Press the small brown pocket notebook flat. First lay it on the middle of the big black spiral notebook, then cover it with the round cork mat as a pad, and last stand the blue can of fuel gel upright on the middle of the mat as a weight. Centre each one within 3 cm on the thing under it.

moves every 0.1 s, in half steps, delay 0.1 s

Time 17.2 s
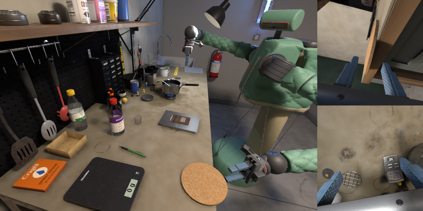C530 R551576540500600500475500403110e596536658 L561627338404500473500600500045e738603357

hold
L496496498
L486496495
L472496493
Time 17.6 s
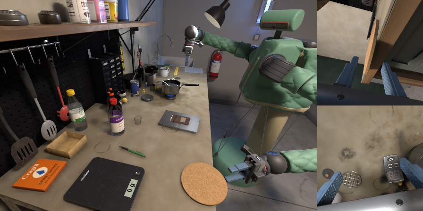C530 R552576540500600500475500403110e596536658 L559627337404500473500600500045e737603356

L464496490
L468496491
L478496495
L492496498
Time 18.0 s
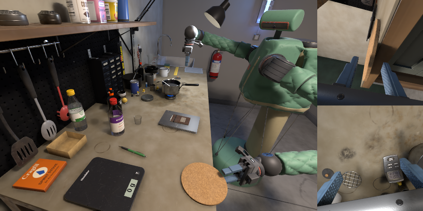C530 R551576540500600500475500403110e596536658 L553627335404500473500600500045e730602353

hold
hold
L502496502498500500460
L502496502498500500460
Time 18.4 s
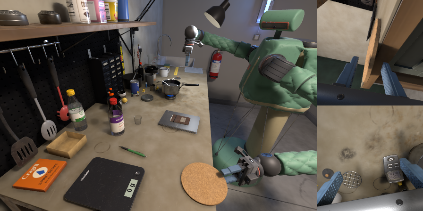C530 R552576540500600500475500403110e596536658 L553627335404500473500600500039e730602353

L502496502500500500461
hold
hold
hold
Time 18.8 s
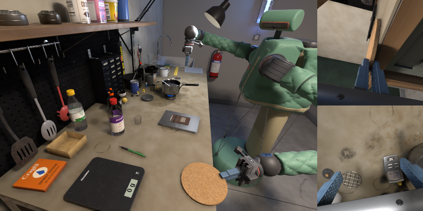C530 R551576540500600500475500403110e596536658 L552627335404500473500600500007e730602353

L502492500
L502484502
L502470502
L502454502
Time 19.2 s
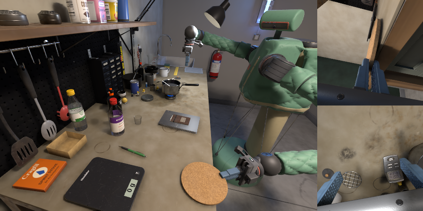C530 R551576540500600500475500403110e596536658 L552624335404501473500600500007e730599352

L502452500e493468488
L504460500
L504474500
hold
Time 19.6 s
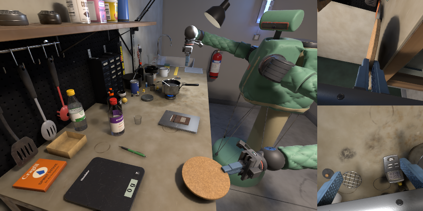C530 R551576540500600500475500403110e596536658 L553617335404501473501600500007e730592350

hold
L502496502
hold
L502492506500502500500
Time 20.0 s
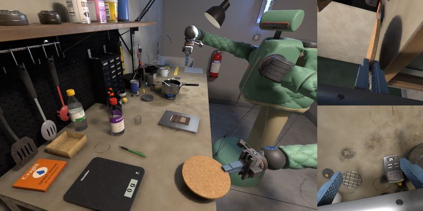C530 R551576540500600500475500403110e596536658 L552617335404501473500600500007e730592350

L499490514500506500500
L495484530498514498500
L492476548498522496500
L489470564498528492500
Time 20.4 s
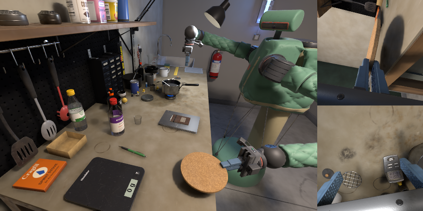C530 R551576540500600500475500403110e596536658 L551614341402502482502600499007e730591350

L486468577496534490500
L484468583496536490500
L484470585496538492500
L486474583498538492500
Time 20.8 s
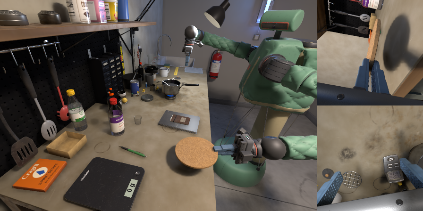C530 R551576540500600500475500403110e596536658 L548609357401509506509600496007e727585348

L488480582498538492500
L488480584496538490500e461500486
L488482584496536490500
L488482586498536490500
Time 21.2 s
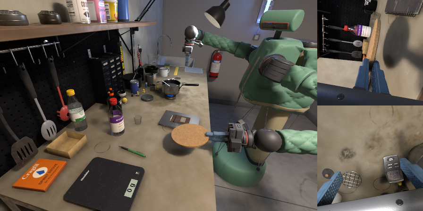C530 R551576540500600500475500403110e596535658 L545606373406516531514599491007e722585346

L488486586498538490500
L488488590496538492500
L485494599496536492500
L485502603498532492500
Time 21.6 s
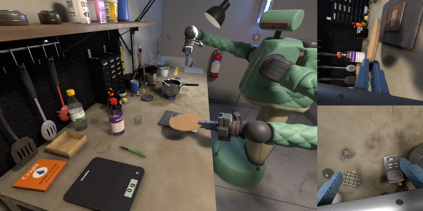C530 R551576540500600500475500403110e596536658 L541604392419523554518597485007e711585343

L485510603498528492500
L488520592498522494500
L491528568498516496500
L496530540500510498500
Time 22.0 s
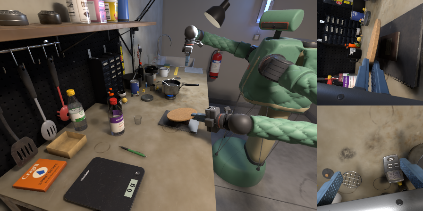C530 R551576540500600500475500403110e596535658 L538609410430527566520596481007e698583340

L501526518
L504518508500500500540
L504506504500500500540
L502498502500500500540
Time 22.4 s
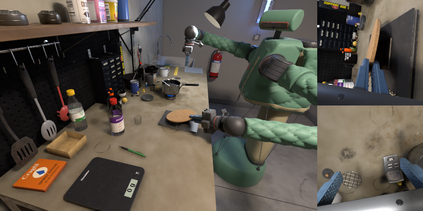C530 R552576540500600500475500403110e596535658 L538613412431528567520596481027e697584340

L502496500500500500533
hold
hold
L502496502
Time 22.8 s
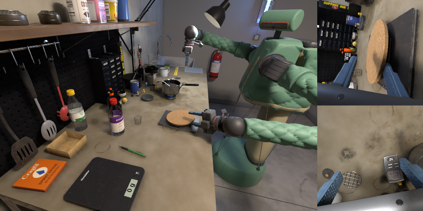C530 R551576540500600500475500403110e596535658 L538613412432528567520596481060e697584340

hold
hold
hold
L512496491
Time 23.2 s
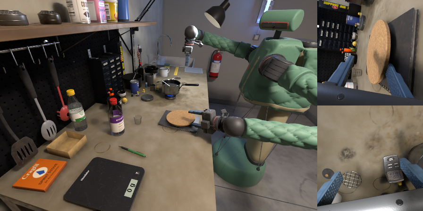C530 R551576540500600500475500403110e596535658 L538613412431528567520596481061e696584340

L523494479
L538488468498502502500
L544476462496504502500
L533442473490510506500
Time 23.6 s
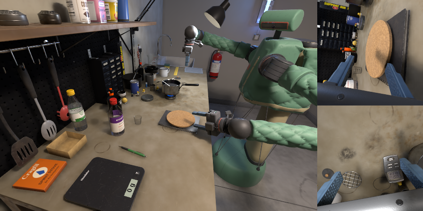C530 R552576540500600500475500403110e596535658 L544612406432528568519596479060e705586341

L516410493484516509519
L487404523477520513500
L464420548475524515500
L443446573473526517500
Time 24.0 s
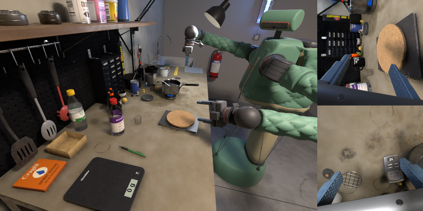C530 R552576540500600500474500403110e596536658 L542595409439533572507593464079e698581340

L432470583475524517500
L428482589475522515500
L428482591475522515500e358470499
L430484593475522515500
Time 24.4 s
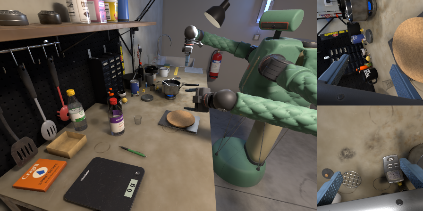C530 R551576540500600500475500403110e596535658 L527591426448540575491585448079e674574338

L428484591475522515500
L426488593475524515500
L426490591473524517500
L428494589473524517500
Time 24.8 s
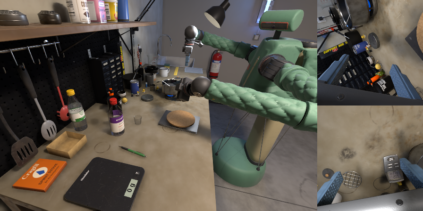C530 R551576540500600500475500403110e596535658 L512589445456548575472573437079e647567341

L426494591473524517500
L428498591473524517500
L430500587473524517500e371464558
L430504587471526517500e373462564
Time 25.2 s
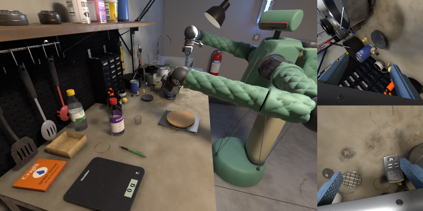C530 R551576540500600500475500403110e596535658 L498589461462557573455558432079e627563348

L430504583471524517500e375464572
L432510581471524517500e384468575
L436512577473524517500
L434512577471526517500
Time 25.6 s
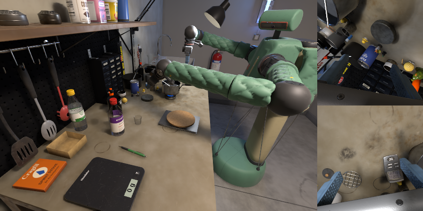C530 R551576540500600500475500403110e596536658 L481592479468568566435535433079e599554364

L436510575471524517500
L434510577471526517500
L436512575473524517500e408484596
L439512571475522517500e413482598
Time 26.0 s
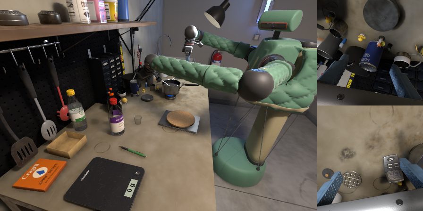C530 R551576540500600500475500403110e596535658 L467595495472577557420515441079e580549381

L445510564477520515500e426482593
L460504546481516511500e445492574
L477500531488510507500
L491498514
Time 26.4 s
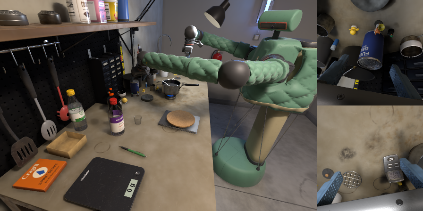C530 R551576540500600500475500403110e596535657 L458597504472581551414501450079e572546393

L500498504
hold
hold
L495502512
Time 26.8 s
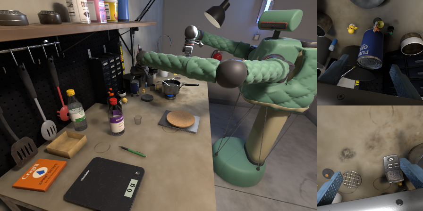C530 R552576540500600500475500403110e596535658 L457598505472582550413500451079e570546395

L487512521
L480526533
L476538541
L478548541
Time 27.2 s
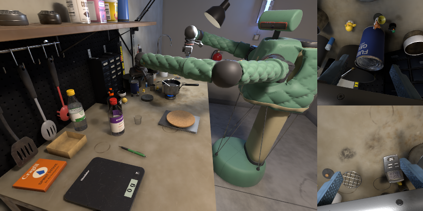C530 R551576540500600500475500403110e596535657 L453603511472582550413500450079e566548401

L482550537e466530550
L487540527e472522545
L493526522
L498512510
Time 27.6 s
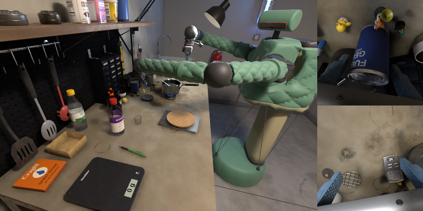C530 R551576540500600500475500403110e596535657 L450613517472582550413500450079e562551407

hold
hold
L504496502500500500475
hold
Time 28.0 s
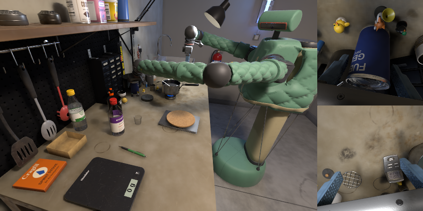C530 R552576540500600500475500403110e596535657 L449613517472582550413500450079e561551407

hold
hold
hold
hold
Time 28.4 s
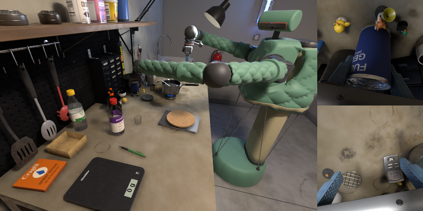C530 R551576540500600500475500403110e596535657 L449613517472582550413500450061e561551407

L502494502
L502484502
L504468502
L504440500
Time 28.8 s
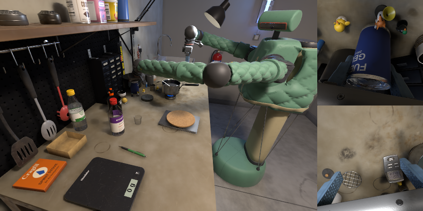C530 R551576540500600500475500403110e596535657 L449611518472582550413500450061e561551407

L504424500e493480516
L504430500
L504450502
L502474502
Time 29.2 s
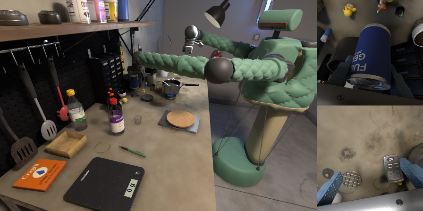C530 R552576540500600500475500403110e596535658 L450599517472582550413500450061e562546407

hold
hold
hold
L512494491
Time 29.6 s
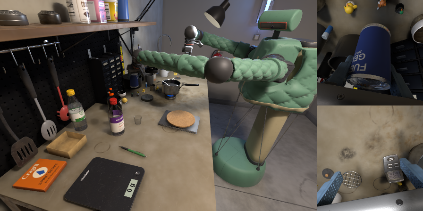C530 R551576540500600500475500403110e596535657 L449598518472582550413500450061e562546407

L523492479
L540492458
L555492438e530506449
L566494423e543508434
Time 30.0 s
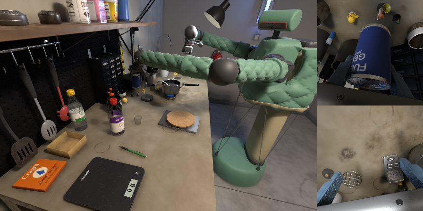C530 R551576540500600500475500403110e596535657 L456598510471582550413500450061e568546398

L574492417e551508428
L578494413
L576494413
L576492413
